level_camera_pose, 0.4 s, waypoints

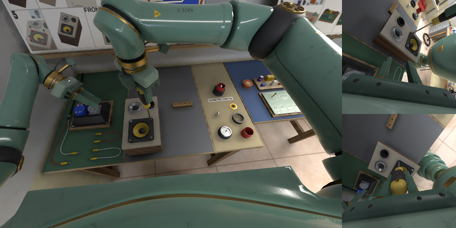R -85 322 257, 1 100 1, 77 0 -64, 31. L -299 410 294, 72 67 -19, 27 -52 -81, 40. Base. Head -5 59. Camera 596, 0 86 51, 100 0 0
R479580314501600501577500436031 L425603324572567481527448419040 B500500500 E500500

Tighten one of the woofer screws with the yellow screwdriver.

R479581314500600499491499400001 L425603324572566481526448419040 B500501500 E503499
